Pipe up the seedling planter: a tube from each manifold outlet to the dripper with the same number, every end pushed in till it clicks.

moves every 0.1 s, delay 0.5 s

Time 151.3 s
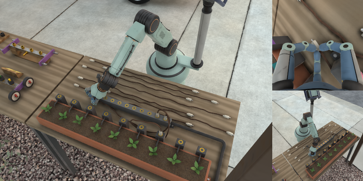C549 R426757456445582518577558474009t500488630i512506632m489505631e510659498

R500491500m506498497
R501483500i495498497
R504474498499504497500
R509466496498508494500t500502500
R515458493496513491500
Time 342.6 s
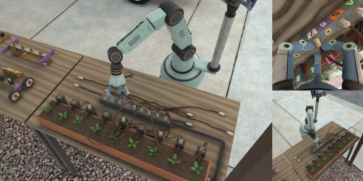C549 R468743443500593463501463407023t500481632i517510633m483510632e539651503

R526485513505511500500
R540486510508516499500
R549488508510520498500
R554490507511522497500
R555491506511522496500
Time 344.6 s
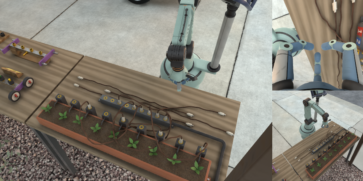C549 R556728449520598507407521469023t500481632i517509632m483510633e565641525

R549514481498522488500
R542518483497520489500
R534522486497518491500
R522524491497513493500
R512525495498509495500
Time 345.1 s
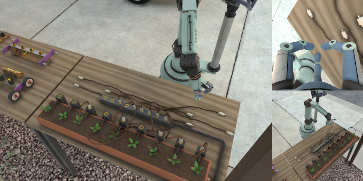C549 R584733437541591496409541509023t500481632i517509632m483510633e562642519

R506520497498506497500
R504515498499504498500
R502508499
hold
hold
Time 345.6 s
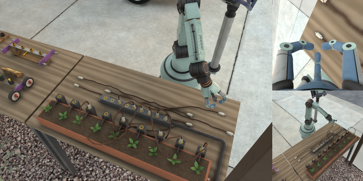C549 R602744428551583478424555534023t500481632i517509632m483510633e562643514

hold
R503506498500499500500
R506512496500497500500
R509517495500496500500
R511520495500496500500
R511519495500497500500
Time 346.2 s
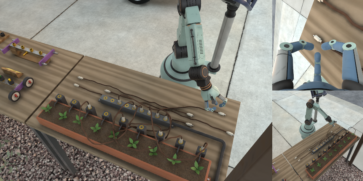C549 R604750428552582474427558537023t500481632i517509632m483510633e562644511

R509516495499498500500
R505512497
R501508500500500500500
R500504500
R500503500
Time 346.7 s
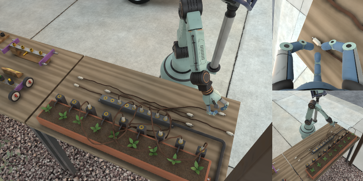C549 R607757426553582477425557533023t500481632i517509632m483510633e563646502

Ri499502501
Rm500502501
Ri499503501m501503501
hold
hold
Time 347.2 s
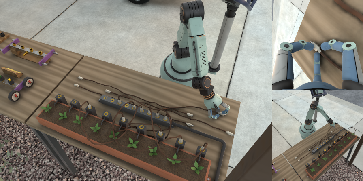C549 R610762424553582478424557531022t500481632i517508632m483508632e564648497

R501503500t500505500i495500501m505500501
R501504500i495499500m505499500
Rt500505500
Rt500499500i495499500m505499500
Ri495498500m505499500
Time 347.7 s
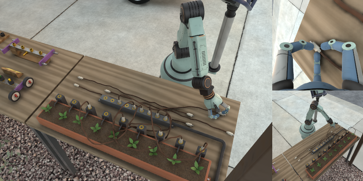C549 R610762424553582478424557531022t500481632i517508632m483508632e564648497

R500503500t500500499i499500499m501500499
R501500500t500504498i496500497m504500497
R501496500m504500497
R500490500t500504499i496499498m504498498
R499487500i495497497m505497497
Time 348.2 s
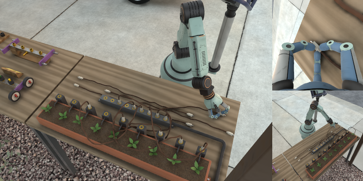C549 R610762424553582478424557531014t500484632i513506633m487506633e564648497

R500485500t500502499i494497496m506497496
R500485500t500504498i493496495m507497495
R500491500i493497496m507497496
R500497500t500504499i493497496m507497496
hold
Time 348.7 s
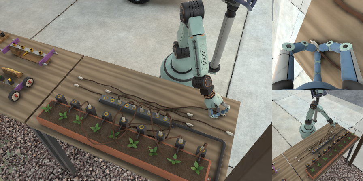C549 R610760424553582478424557531011t500486631i511506632m489506632e564647498

Ri492496495m508497495
Rt500503499m508496495
R500499500
R498492500500499501500
R495483501501497502500
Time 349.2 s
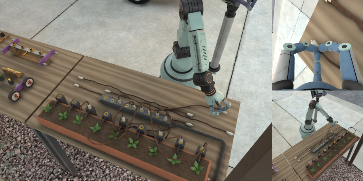C549 R610755424553582478424557531006t500489630i510505632m490505632e564646502

R487476502502494504500t500503499
R478471503502491507500
R470465505502488510500
R465460506503485512500
R460455507503483514500
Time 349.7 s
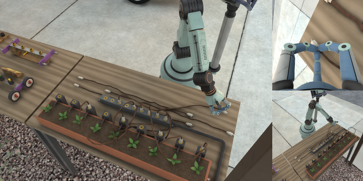C549 R609753424553582478424557531006t500489630i510505632m490504632e563646503

R460455507502482514500
R459454507501482514500
R458453507500482515500i492496495
R458455507499482515500
R458456506498482515500
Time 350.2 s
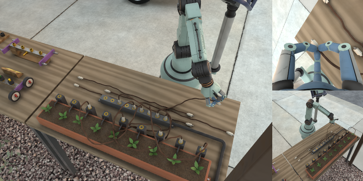C549 R596736428543590491412544517006t500489630i510505632m490504633e562643512

R457457504497483514500
R455457502496483514500
R454458501495483514500
R454460499495484513500
R453461497494485512500
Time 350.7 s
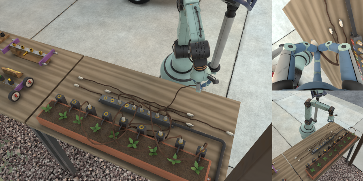C549 R573711433518598502403519486006t500489630i510505633m490504633e562642518

R452462495493486512500
R451463494493487512500
R450464492493487511500
R450466489492488510500
R449468488491488510500
